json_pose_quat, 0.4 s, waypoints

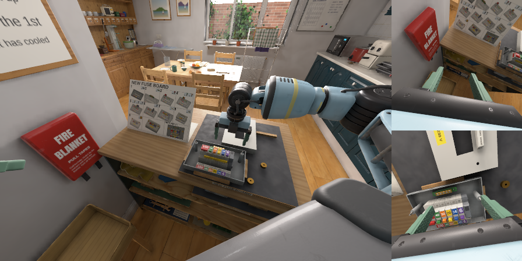R 497 -310 134, 4 -3 -100, -62 -78 0, 110. L 453 307 300, 61 -28 -74, -42 -91 0, 62. Base. Head -20 40. Camera 156 -29 532, 72 -26 -64, -33 -94 0
{"right": {"position": [0.497, -0.310, 0.134], "rotation": [0.006, 0.944, -0.329, 0.022], "gripper": 0.110}, "left": {"position": [0.453, 0.307, 0.300], "rotation": [0.077, 0.912, -0.201, 0.349], "gripper": 0.062}, "base": [0.000, 0.000, 0.000], "head": [-0.341, 0.697]}

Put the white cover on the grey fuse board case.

{"right": {"position": [0.568, -0.458, 0.133], "rotation": [-0.002, 0.944, -0.330, 0.005]}, "left": {"position": [0.453, 0.307, 0.301]}, "head": [-0.338, 0.697]}
